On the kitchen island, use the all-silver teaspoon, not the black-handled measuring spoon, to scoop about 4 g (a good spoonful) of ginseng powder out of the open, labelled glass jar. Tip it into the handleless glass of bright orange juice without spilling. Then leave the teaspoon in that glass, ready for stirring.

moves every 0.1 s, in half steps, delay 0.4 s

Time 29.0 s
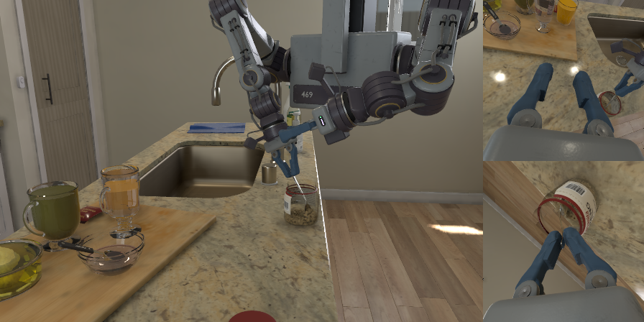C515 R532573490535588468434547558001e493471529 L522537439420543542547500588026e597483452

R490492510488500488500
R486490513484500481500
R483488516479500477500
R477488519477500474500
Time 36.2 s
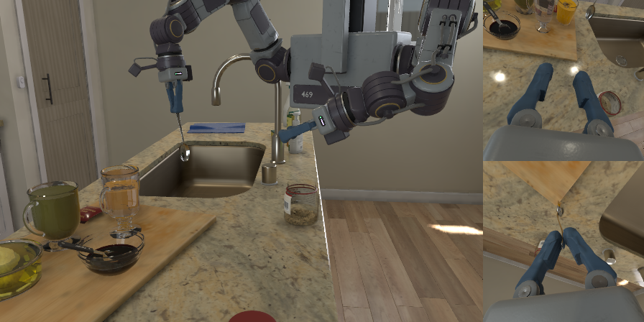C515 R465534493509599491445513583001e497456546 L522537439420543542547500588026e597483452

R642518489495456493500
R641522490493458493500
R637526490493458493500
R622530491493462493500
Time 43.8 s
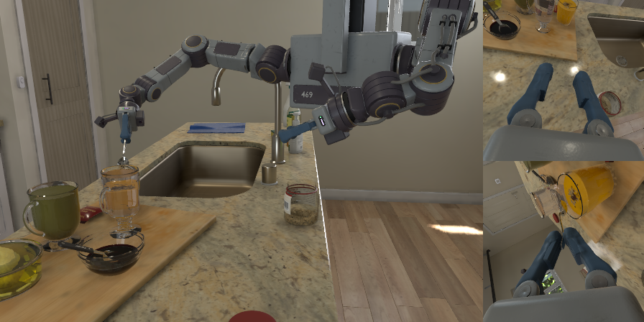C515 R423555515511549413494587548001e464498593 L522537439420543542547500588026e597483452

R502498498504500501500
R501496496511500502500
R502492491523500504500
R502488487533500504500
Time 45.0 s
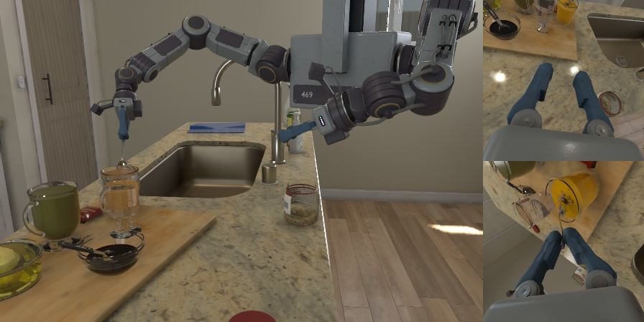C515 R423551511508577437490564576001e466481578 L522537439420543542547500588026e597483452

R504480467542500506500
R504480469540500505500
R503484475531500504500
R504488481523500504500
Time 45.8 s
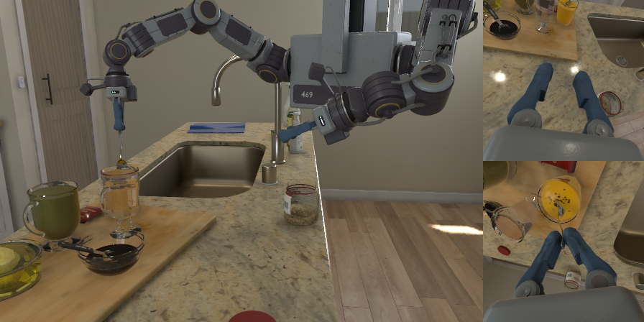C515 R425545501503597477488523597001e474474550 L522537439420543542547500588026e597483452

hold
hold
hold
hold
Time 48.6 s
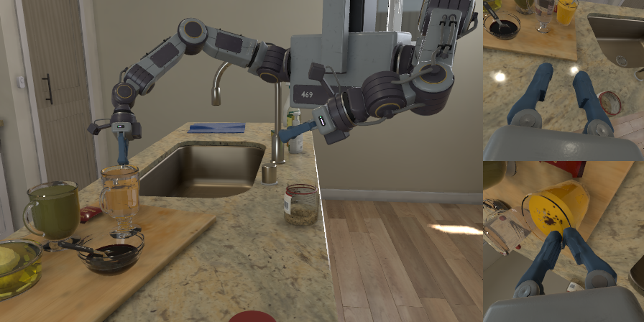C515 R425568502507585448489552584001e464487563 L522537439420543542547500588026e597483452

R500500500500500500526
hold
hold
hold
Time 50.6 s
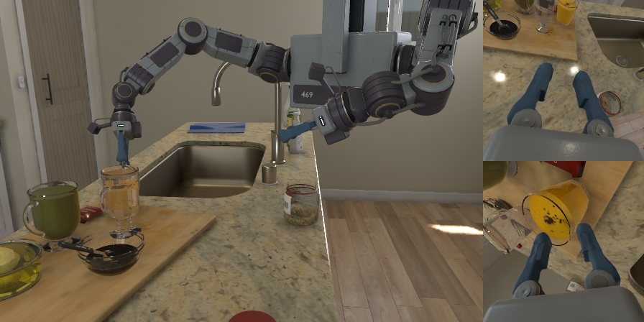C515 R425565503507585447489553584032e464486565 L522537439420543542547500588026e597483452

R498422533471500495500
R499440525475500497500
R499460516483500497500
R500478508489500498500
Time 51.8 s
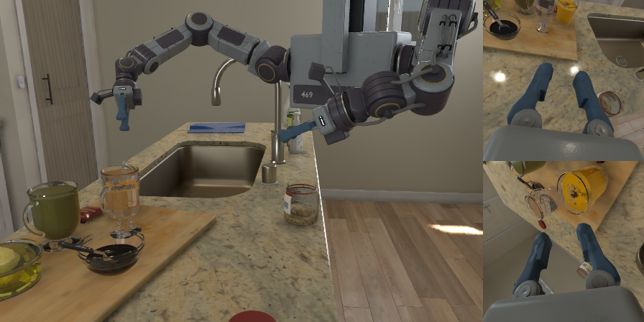C515 R423543513509569429492572569032e468481586 L522537439420543542547500588026e597483452

hold
hold
hold
hold
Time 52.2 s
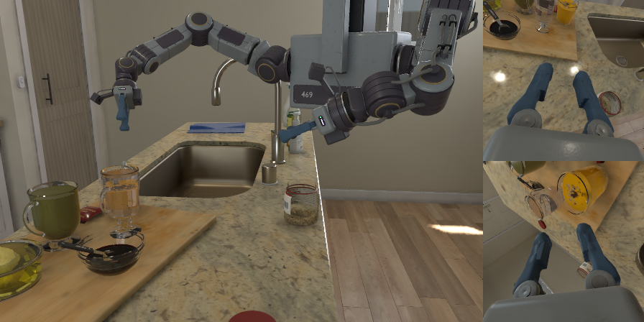C515 R423543513509569429492572569032e468481586 L522537439420543542547500588026e597483452

hold
hold
hold
hold
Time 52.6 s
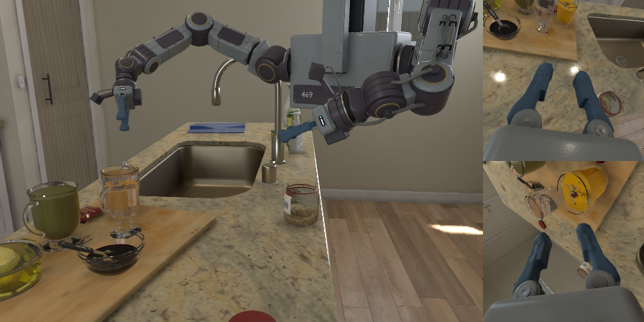C515 R423543513509569429492572569032e468481586 L522537439420543542547500588026e597483452

hold
hold
hold
hold
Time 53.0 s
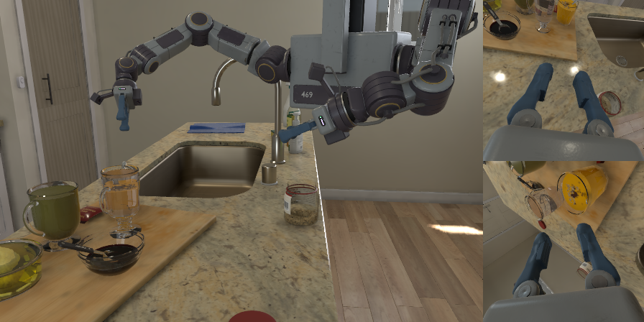C515 R423543513509569429492572569032e468481586 L522537439420543542547500588026e597483452

done
